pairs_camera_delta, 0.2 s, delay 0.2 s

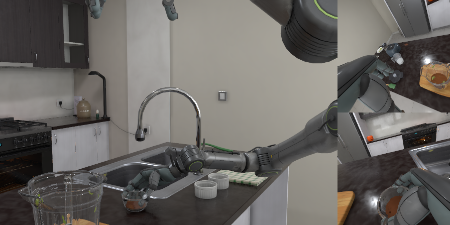R -120 302 1147, -55 73 -40, -64 -8 76, 81, tips 19 11 148, 25 112 150, 5 108 149, -15 107 145, -33 108 129. L -61 -182 581, 0 99 11, 98 -3 22, 114, tips 18 13 147, 25 -124 148, 5 -124 149, -15 -125 145, -33 -123 122. Camera 466, 0 -99 -11

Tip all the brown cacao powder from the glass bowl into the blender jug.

R: position x=-1 y=-32 z=-4 rotation rx=+0.3 ry=-1.4 rz=+0.2 grip=-16 thumb thumb_x=+0 thumb_y=+17 thumb_z=-2 index index_x=-1 index_y=-7 index_z=+0 middle middle_x=+1 middle_y=-11 middle_z=-1 ring ring_x=+0 ring_y=-2 ring_z=+0 little little_x=+0 little_y=-1 little_z=+1 | L: position x=+0 y=+0 z=+0 rotation rx=+0.0 ry=+0.0 rz=+0.1
